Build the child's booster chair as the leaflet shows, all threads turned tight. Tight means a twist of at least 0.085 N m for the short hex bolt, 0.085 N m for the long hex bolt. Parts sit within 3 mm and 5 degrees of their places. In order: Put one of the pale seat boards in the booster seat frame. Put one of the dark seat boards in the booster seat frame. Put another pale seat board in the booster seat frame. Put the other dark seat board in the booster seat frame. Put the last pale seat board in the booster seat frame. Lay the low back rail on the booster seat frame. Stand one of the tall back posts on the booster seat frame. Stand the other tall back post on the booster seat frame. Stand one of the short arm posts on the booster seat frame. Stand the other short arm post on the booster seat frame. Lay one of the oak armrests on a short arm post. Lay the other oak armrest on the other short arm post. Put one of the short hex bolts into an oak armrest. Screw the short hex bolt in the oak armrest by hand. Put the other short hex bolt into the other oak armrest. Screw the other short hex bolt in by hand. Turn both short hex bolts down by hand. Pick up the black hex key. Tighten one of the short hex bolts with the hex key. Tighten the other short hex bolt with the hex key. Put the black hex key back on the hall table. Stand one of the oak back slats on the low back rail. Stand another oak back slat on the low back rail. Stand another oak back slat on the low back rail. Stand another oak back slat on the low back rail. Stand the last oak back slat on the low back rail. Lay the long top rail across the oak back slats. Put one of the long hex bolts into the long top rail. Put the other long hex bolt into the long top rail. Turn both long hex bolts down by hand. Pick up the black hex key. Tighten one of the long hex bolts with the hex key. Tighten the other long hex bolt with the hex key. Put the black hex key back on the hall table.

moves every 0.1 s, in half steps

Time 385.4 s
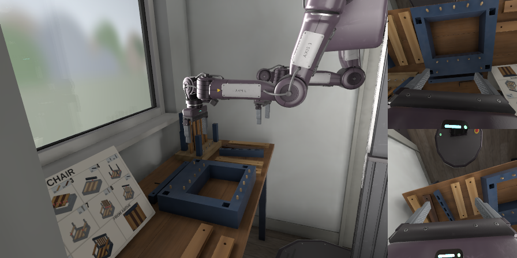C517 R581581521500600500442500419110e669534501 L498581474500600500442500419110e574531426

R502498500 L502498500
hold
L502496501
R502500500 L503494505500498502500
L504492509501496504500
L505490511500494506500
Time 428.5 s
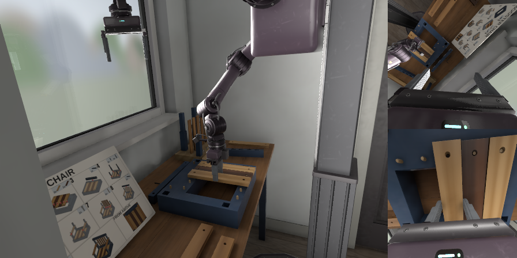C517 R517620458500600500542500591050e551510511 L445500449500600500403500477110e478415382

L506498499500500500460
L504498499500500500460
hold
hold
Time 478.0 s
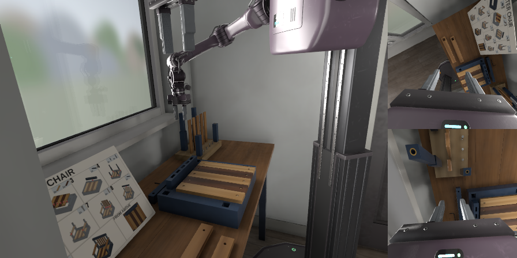C517 R479576536500600500589501455038e542476560 L492500364500600501442500581063e561418335

R499452593500502500500
R499452593
R499452593500502500500
R499462587
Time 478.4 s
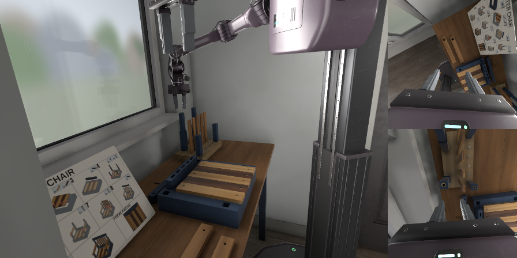C517 R478566557500600500588500453038e547470564 L492500364500600500442500581063e561418335

R501478576502502500500
R502502547
R502526516
R502526501500500500500
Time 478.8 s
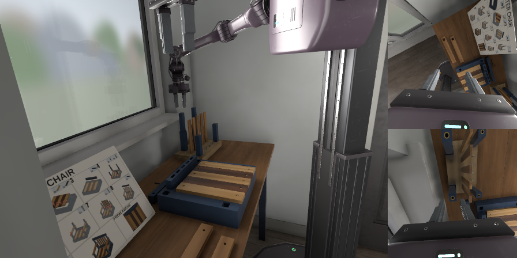C517 R478567569500600500588500453038e547471564 L492500364500600500442500581063e561418335

hold
hold
hold
hold
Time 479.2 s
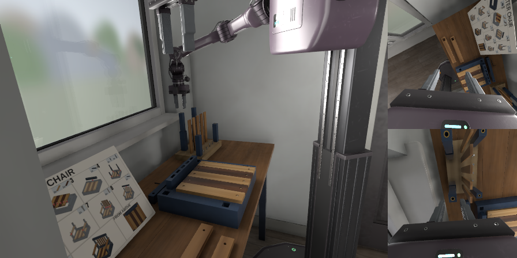C517 R478567569500600500588500453038e547471563 L492500364500600500442500581063e561418335

hold
R503500497
R503500495
hold
hold
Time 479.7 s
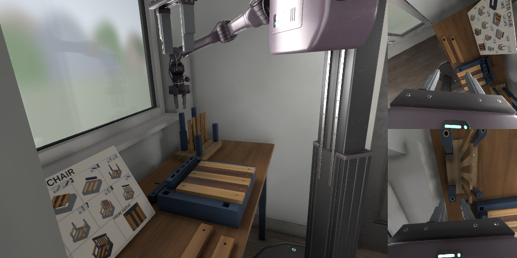C517 R478568568500600500588500453038e547471563 L492500364500600500442500581063e561418335

hold
hold
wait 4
R503512497
R503528497
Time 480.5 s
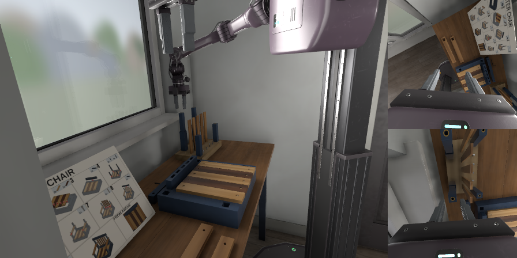C517 R478568568500600500588500453038e546472563 L492500364500600500442500581063e561418335

R503532497500502500500
R502530500
R504530499
R504528499
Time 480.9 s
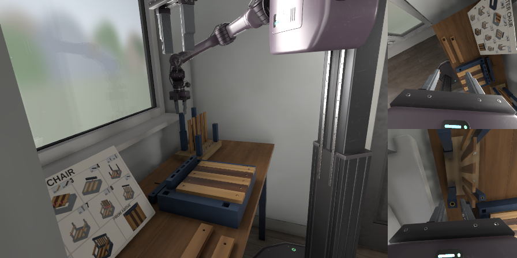C517 R478577568500600500588500452038e545475562 L492500364500600500442500581063e561418335

R504526499
R503524497
R503514497
hold
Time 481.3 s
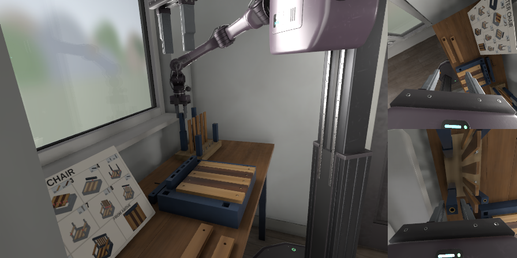C517 R478582568500600500588500452038e543477560 L492500364500600500442500581063e561418335

hold
hold
R504498499500500500462
hold
hold
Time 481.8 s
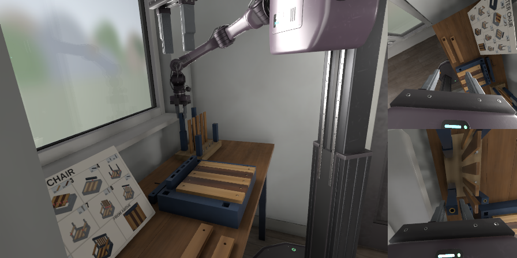C517 R478582568500600500588500452027e543477560 L492500364500600500442500581063e561418335

R501496498
hold
hold
R503488497
R503472497
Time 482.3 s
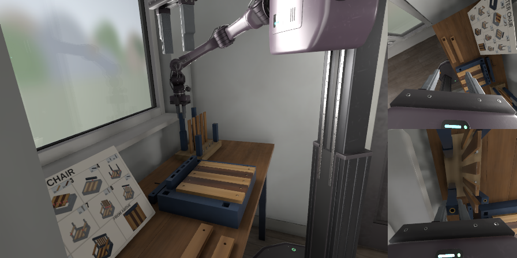C517 R478581568500600500588500452024e543477560 L492500364500600500442500581063e561418335

R503458497
R504454499
R502452493
R500446485
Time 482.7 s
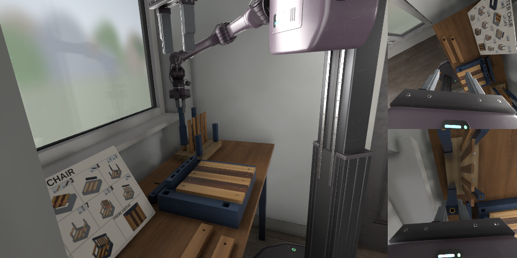C517 R478572568500600500588500452024e546473563 L492500364500600500442500581063e561418335

R494452460
R486466427500498500500
R480476404
R478480398500498500500
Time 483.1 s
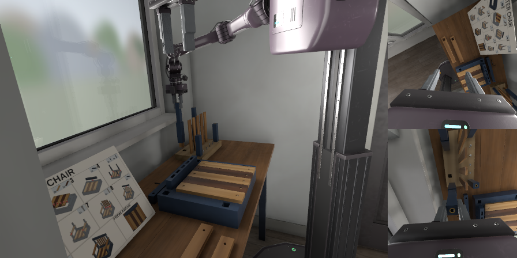C517 R474564554500600501588500453024e544472562 L492500364500600500442500581063e561418335

R478482398e461510475
R481482400
R483482399498498500500e452506467
R483482399e449496463
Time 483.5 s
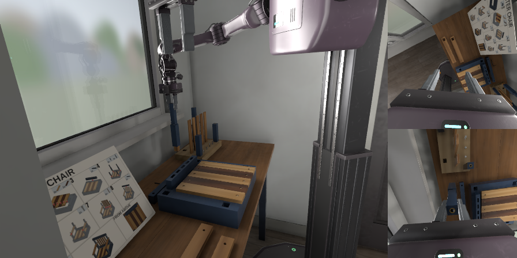C517 R469561532500600500589500454024e536474557 L492500364500600500442500581063e561418335

R483480399500498500500e446488458
R484482399e443482453
R488482396500498500500e443476448
R492480397e445472446
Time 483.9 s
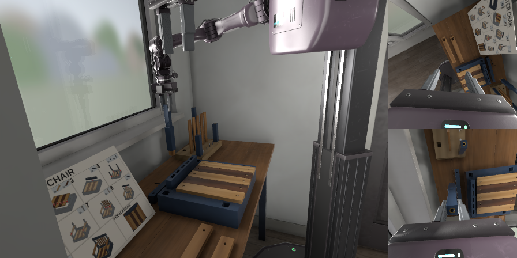C517 R465558512501600500589500454024e524470548 L492500364500600500442500581063e561418335

R495480398e451468444
R497482398499498502500e451466438
R501482399e454462431
R505480398500498500500e454458425
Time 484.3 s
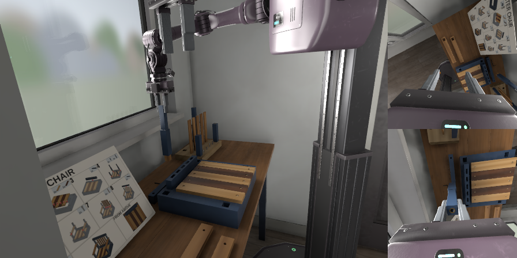C517 R463555489500600500590500456024e514462535 L492500364500600500442500581063e561418335

R507480397e458460418
R507482399500498500500e466468414
R507482399e471484417
R507482399e476484413
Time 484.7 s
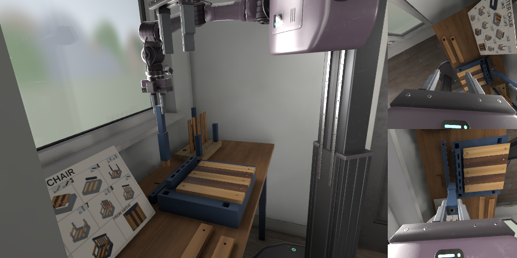C517 R464550464500600500590500457024e507455518 L492500363500600501442500581063e561418335

R508490403e482490412
R505504408500498500500e486506413
R505528424e491526418
R505556447e497540433
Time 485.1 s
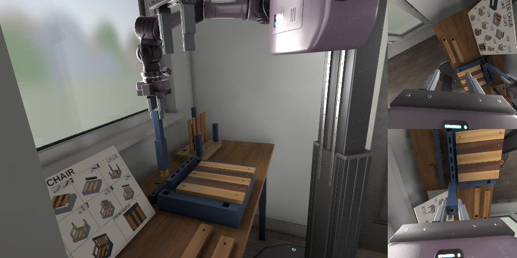C517 R464551445501600500591500458024e503455500 L492500363500600501442499581063e561418335

R504566474e501544456
R503556495e502538475
R503532503e500522484
R505512503
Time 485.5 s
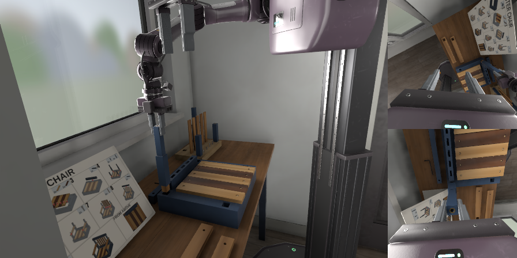C517 R465564440501600500591500458024e503463495 L492500363500600501442499581063e561418335

hold
hold
hold
hold
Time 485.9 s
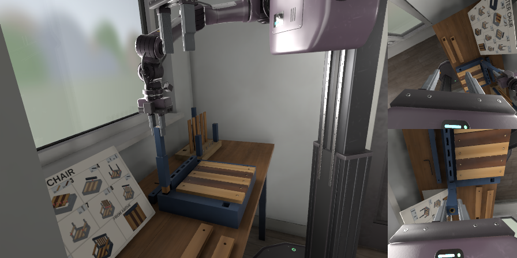C517 R465565440501600500591500458024e503463494 L492500363500600501442499581063e561418335

R501498506
R502498508
R502498508
hold
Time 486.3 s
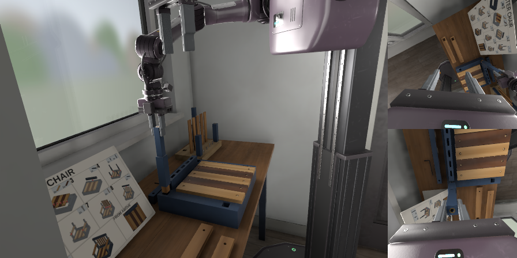C517 R464565440501600500591500458024e503463495 L492500363500600501442499581063e561418335

hold
hold
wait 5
R503500503
R503504503499498502500
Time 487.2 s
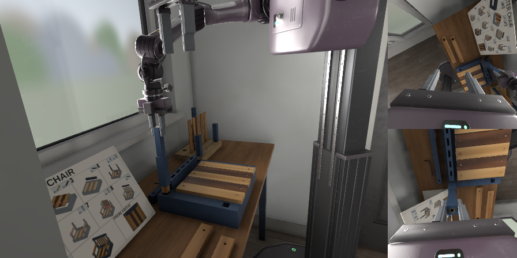C517 R464565440500600500591500458024e503463495 L492500363500600501442499581063e561418335

R503508505
R503508505
R503508503
R502508501
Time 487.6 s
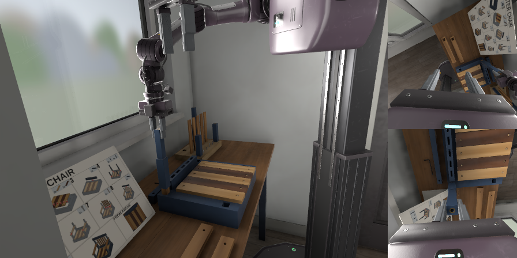C517 R465567441500600500591500458024e503464495 L492500363500600501442499581063e561418335

R502508501
R502508501
R502508501
R503508503
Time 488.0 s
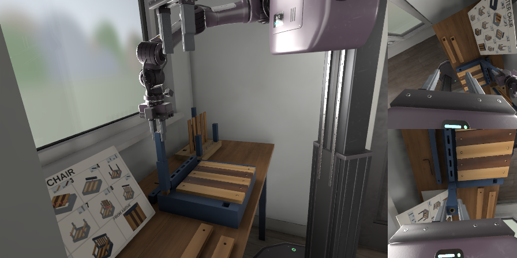C517 R465570440500600500591500458024e504465495 L492500363500600501442499581063e561418335

R503508503
R503508503
R502508501
R500508502
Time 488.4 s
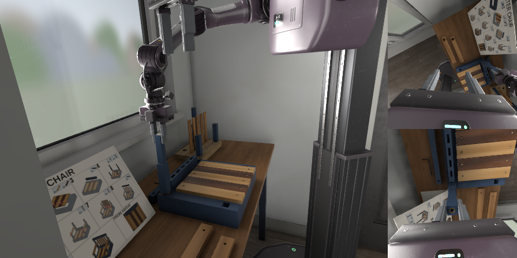C517 R465572441500600500591500458024e504467494 L492500363500600501442499581063e561418335

R500508502
R503508503
hold
R503500503
hold
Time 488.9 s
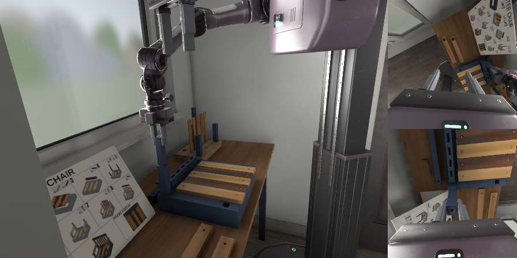C517 R464574441500600500591500458024e504468494 L492500363500600501442499581063e561418335

hold
R502500501500500500512
hold
hold
hold
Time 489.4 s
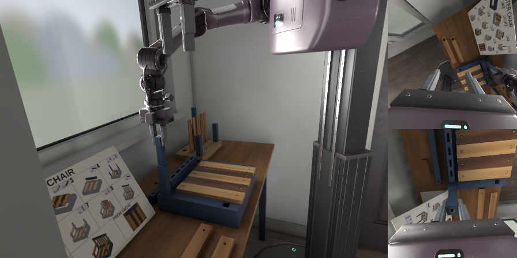C517 R465574440500600500591500458034e504468493 L492500363500600501442499581063e561418335

R503500503
hold
R503494503
R503476503
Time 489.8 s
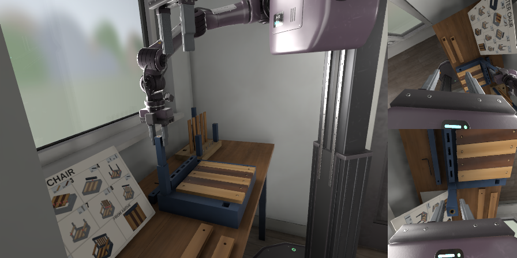C517 R465574441500600500591500458036e504468493 L492500363500600501442499581063e561418335

R502458501
R502448501
R505446511
R509452537e497468536
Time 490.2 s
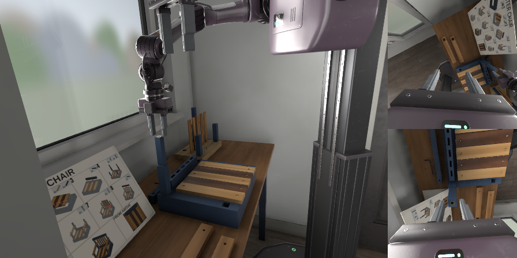C517 R465564441500600500591500458036e503463497 L492500363500600501442499581063e561418335

R513466569e503470561
R517482593
R521494606500502500500
R522500610
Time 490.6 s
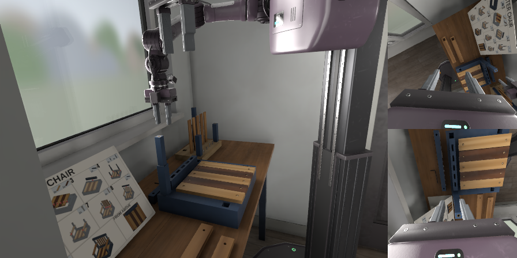C517 R468559456500600500591500458036e506457516 L492500363500600501442499581063e561418335

R521500608
R521500608500502498500e533490580
R523500608e538490575
R523500606e544494574
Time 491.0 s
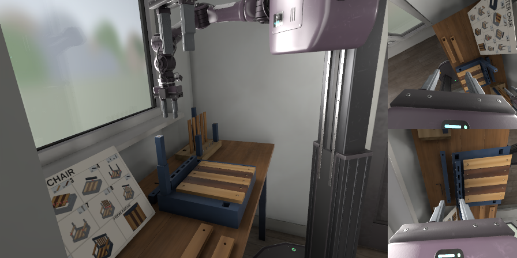C517 R473559484500600499590500457036e514455535 L492500364500600501442499581063e561418335

R523500606e545498565
R521498606e549498562
R521500608500502500500e555500560
R521500606e555502554
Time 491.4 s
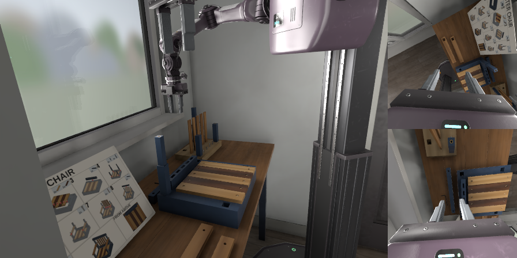C517 R477559507500600499590500456036e527455551 L492500364500600501442499581063e561418335

R523500606502502500500
R521498606
R521500606
R523498606
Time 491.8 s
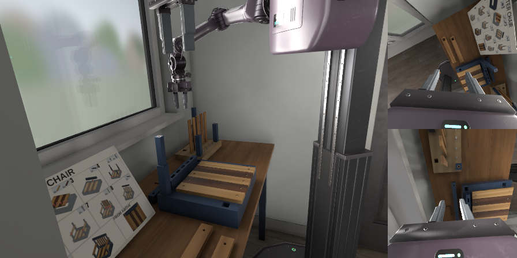C517 R482560531500600499590500456036e541457561 L492500364500600501442500581063e561418335

R523498606500502502500
R520498604
R520498604
R522498604502502500500
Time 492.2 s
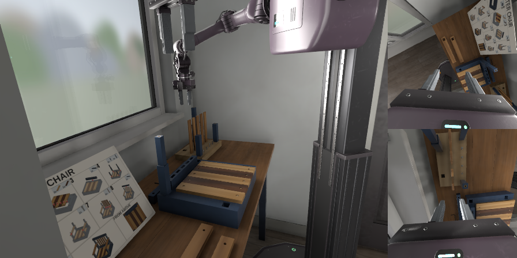C517 R486560552499600499589500455036e553459567 L492500364500600500442500581063e561418335

R522500604
R520498604
R520498604
R523498606
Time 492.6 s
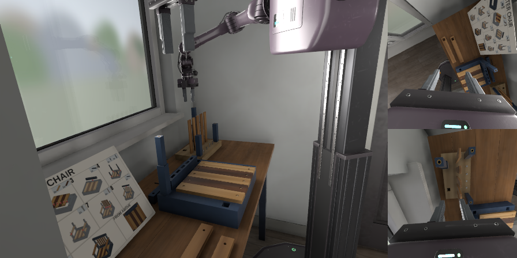C517 R491560579500600500589500454036e558460569 L492500364500600500442500581063e561418335

R522500602500502500500
R520508594
R516518580
R512530547
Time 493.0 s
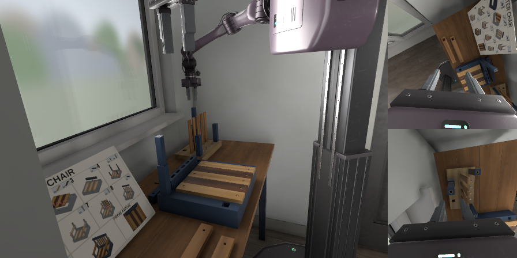C517 R495563600500600499588499453036e554461568 L492500364500600500442500581063e561418335

R505534513
R504522499
hold
hold
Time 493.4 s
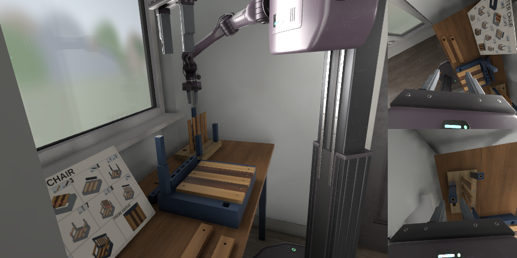C517 R495568602500600499588499453036e552462567 L492500364500600500442500581063e561418335

hold
hold
hold
R501496496
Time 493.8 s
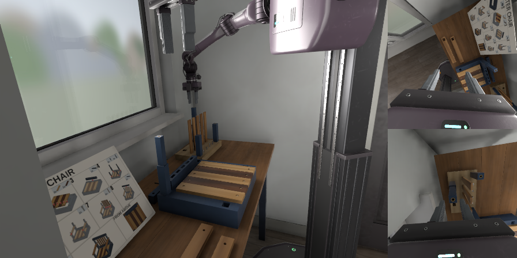C517 R496568602500600499588500453036e552462567 L492500364500600500442500581063e561418335

R500496492
R502496493
hold
hold
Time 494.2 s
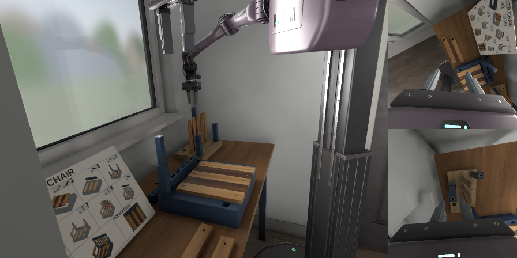C517 R495568601500600500588500453036e552462567 L492500364500600500442500581063e561418335

hold
hold
hold
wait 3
R503512497500502502500
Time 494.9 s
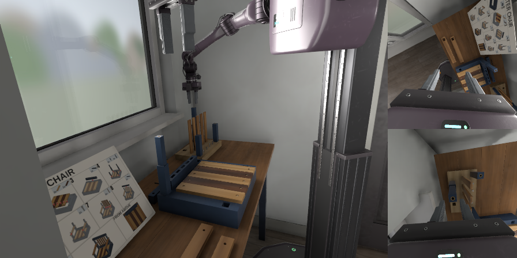C517 R495568601500600500588500453036e552462567 L492500364500600500442500581063e561418335

R503528497502504501500
R505532497502502500500
R504530499
R504530499
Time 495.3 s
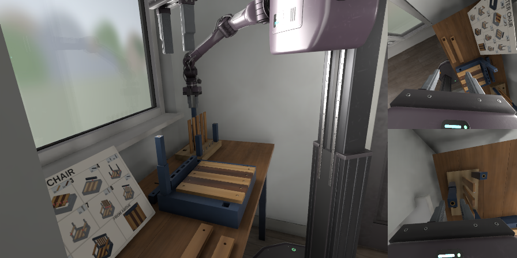C517 R495576601500600500588500452036e549464565 L492500364500600500442500581063e561418335

R503528497
R503526497
R504522499
R504512499
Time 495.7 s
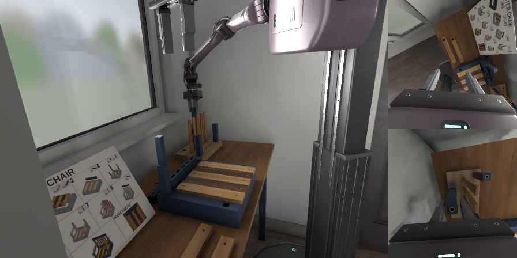C517 R496582601500600500588500452036e546467564 L492500364500600500442500581063e561418335

R501502498
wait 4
R504496499
hold
hold
hold
R503496497500500500464
hold
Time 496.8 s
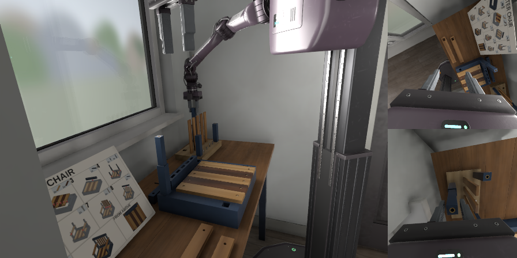C517 R496582601500600500588500452036e546467564 L492500364500600500442500581063e561418335

hold
hold
hold
hold
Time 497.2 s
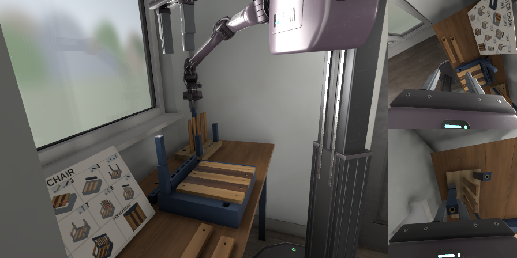C517 R496582601500600500588500452024e546467564 L492500364500600500442500581063e561418335

R504488499
R503472497
R503460497
R503454497
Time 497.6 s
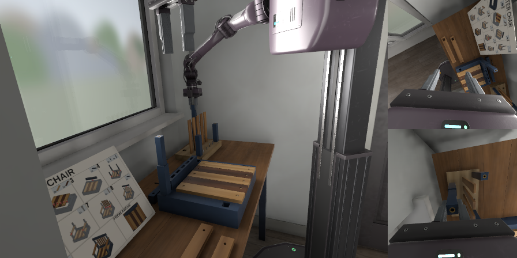C517 R496576601500600500588500452024e549465565 L492500364500600500442500581063e561418335

R499458490500498500500
R494470477500494500500
R484478454500484500500
R474478430500476500500
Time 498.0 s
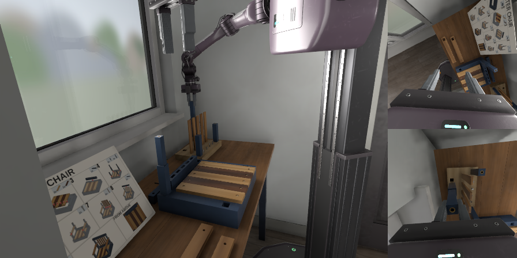C517 R494570596500600500591500458024e552462567 L492500364500600500442500581063e561418335

R465474412500470500500
R463472404500466500500
R465472402498466500500
R465474402498466500500
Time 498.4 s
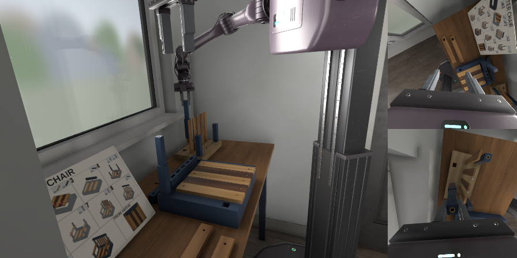C517 R484565574500600500599500484024e551461566 L492500364500600500442500581063e561418335

R466474406500466500500
R468476407500466500500
R478480415500468500500
R494486427498468500500
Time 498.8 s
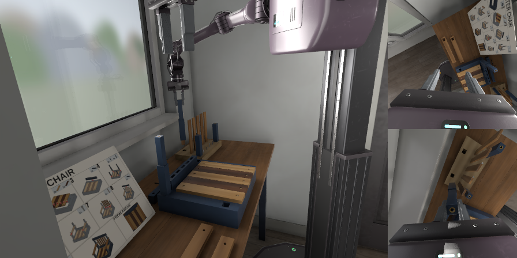C517 R478561556500600501600500507024e545460564 L492500364500600500442500581063e561418335

R509492438498466500500
R520496441500466500500
R527498444500464500500
R527500444498464500500
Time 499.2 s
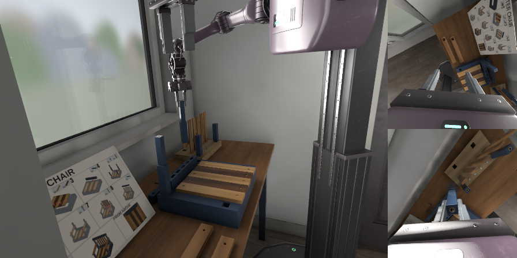C517 R481560543500600500594500533024e545460564 L492500364500600500442500581063e561418335

R527500444498464500500
R526500442500464500500e488494495
R526500442500464500500e486494493
R526498442500464500500e485496491
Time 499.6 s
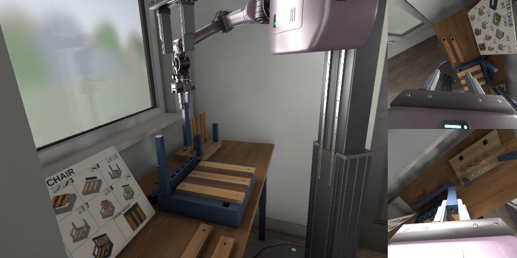C517 R486561529500600500579500561024e544459563 L492500364500600500442500581063e561418335

R529500445500464500500
R529500445500464500500
R529500443500464500500
R527498444500464500500
